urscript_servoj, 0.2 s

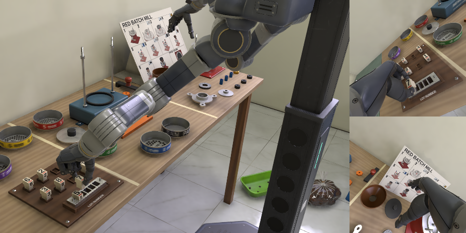R joints 13 42 -5 99 8 -104 -3, 553 -248 252, 0 0 -100, 100 0 0, 96, tips 15 -12 123, 21 106 124, 4 106 125, -13 107 122, -28 104 102. L joints 29 44 76 87 -6 -103 -95, 291 566 79, 0 0 -100, -100 -7 0, 12, tips 15 -27 124, 16 -63 125, 7 -45 63, -10 -42 57, -22 -41 51. Torso joints 630. Base. Camera -370 1111 742, 49 -72 -48, -81 -59 7
servoj([0.2216, 0.7398, -0.0938, 1.7215, 0.1479, -1.8114, -0.0472]) # right
rq_move(0) # right
set_thumb([0.015, -0.012, 0.123]) # right
set_index([0.021, 0.106, 0.124]) # right
set_middle([0.004, 0.106, 0.125]) # right
set_ring([-0.013, 0.107, 0.122]) # right
set_little([-0.028, 0.104, 0.102]) # right
servoj([0.5005, 0.7752, 1.3232, 1.5188, -0.0986, -1.8041, -1.6632]) # left
rq_move(224) # left
set_thumb([0.015, -0.027, 0.124]) # left
set_index([0.016, -0.063, 0.125]) # left
set_middle([0.007, -0.045, 0.063]) # left
set_ring([-0.010, -0.042, 0.057]) # left
set_little([-0.022, -0.041, 0.051]) # left
set_torso([0.630])
set_base([0.000, 0.000, 0.0000])

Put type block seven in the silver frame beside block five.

servoj([0.2217, 0.7396, -0.0941, 1.7200, 0.1476, -1.8102, -0.0475]) # right
servoj([0.5131, 0.7552, 1.3299, 1.5005, -0.0852, -1.7885, -1.6798]) # left
rq_move(255) # left
set_thumb([0.016, -0.039, 0.121]) # left
set_index([0.017, -0.053, 0.121]) # left
set_ring([-0.010, -0.042, 0.056]) # left
set_little([-0.021, -0.041, 0.051]) # left
